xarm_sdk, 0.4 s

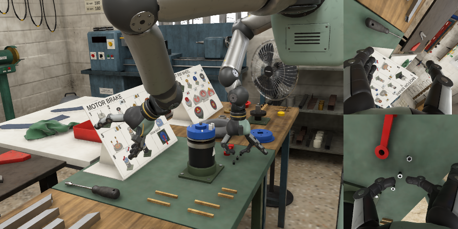R 306 -156 24, 0 0 -100, -87 -49 0, 20, tips 0 -20 129, 23 102 129, 0 18 130, -23 102 130. L 554 262 203, 78 4 -62, 53 48 70, 117, tips 0 69 145, 23 -66 147, 0 -66 147, -23 -66 147. Base. Camera -50 987 543, 47 -84 -28, -88 -48 -5
right.set_servo_cartesian([306.5, -156.2, 24.4, 179.8, 0.1, -60.3])
right.set_gripper_position(135)
right.move_thumb(0.0, -19.9, 128.8)
right.move_index(23.0, 102.4, 129.2)
right.move_middle(0.0, 17.9, 130.5)
right.move_ring(-23.0, 101.8, 129.9)
left.set_servo_cartesian([554.2, 261.9, 202.9, 131.7, 20.8, 110.8])
left.set_gripper_position(789)
left.move_thumb(0.0, 68.6, 144.5)
left.move_index(23.0, -66.3, 146.9)
left.move_middle(0.0, -66.1, 146.7)
left.move_ring(-23.0, -66.2, 147.0)
base.move(0.0, 0.0, 0.0)

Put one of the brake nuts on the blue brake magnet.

right.set_servo_cartesian([306.7, -156.3, 11.4, 179.8, 0.1, -59.8])
right.set_gripper_position(124)
right.move_thumb(0.0, -18.3, 128.8)
right.move_middle(0.0, 16.5, 130.4)
right.move_ring(-23.0, 103.0, 129.5)
left.set_servo_cartesian([554.3, 261.9, 203.0, 131.6, 20.8, 110.8])
left.move_thumb(0.0, 69.2, 144.6)
left.move_middle(0.0, -66.8, 146.7)
left.move_ring(-23.0, -66.3, 147.0)
